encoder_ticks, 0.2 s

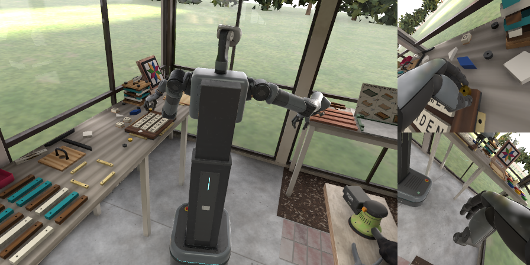R joints -2 73 5 65 108 -92 -100, 372 -618 937, -1 -2 -100, 28 96 -2, 44, tips 17 17 124, 26 77 125, 6 77 124, -13 40 67. L joints 21 13 9 75 -27 -106 98, 516 478 897, 0 1 -100, 37 -93 -1, 23, tips 17 -27 123, 25 -66 124, 6 -67 124, -13 -40 65. Torso joints 746. Base. Camera -1212 63 1744, 86 1 -51, 6 -100 8
2023,2876,2106,2786,3282,1001,905,44,17,17,124,26,77,125,6,77,124,-13,40,67,2289,2199,2153,2899,1741,847,3167,23,17,-27,123,25,-66,124,6,-67,124,-13,-40,65,746,0,0,2048

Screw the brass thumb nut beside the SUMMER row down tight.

2021,2876,2107,2788,3283,1001,905,44,17,16,124,26,77,125,6,76,124,-13,40,66,2223,2219,2118,2985,1771,911,3051,6,17,-38,121,25,-60,123,6,-61,122,-13,-40,62,746,0,0,2048
